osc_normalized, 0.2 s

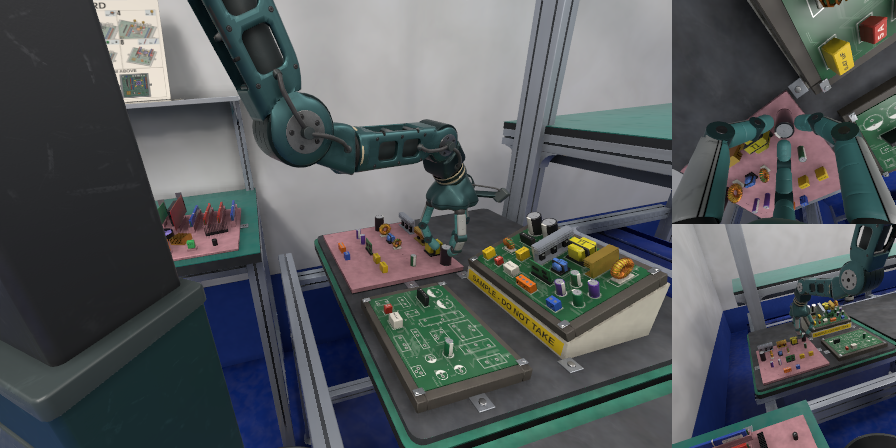R 439 -255 4, 0 0 -100, -87 49 0, 29, tips 0 -23 152, 20 12 152, -20 11 153. Base. Camera -208 -304 334, 83 40 -40, 41 -91 -6

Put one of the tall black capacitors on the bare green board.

[0.003, 0.000, -0.026, 0.000, 0.000, 0.000, 0.61, 0.000, 0.000, 0.000, 0.000, 0.000, 0.000, 0.000, 0.000, 0.000, 0.000, 0.000, 0.000]
